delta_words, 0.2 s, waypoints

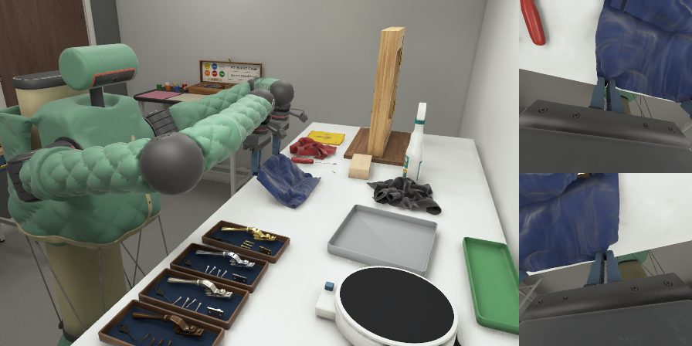R -10 462 1152, -6 100 3, -40 0 -92, 7. L 61 463 1312, -7 100 3, -37 0 -93, 6. Base. Camera 558, 0 39 92, 100 0 0

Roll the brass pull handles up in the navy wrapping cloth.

R right 16 up 18 near 9 tipaway 1 tipleft 2 close 1 L right 17 up 18 near 6 tipaway 1 cw 1 tipleft 2 close 1
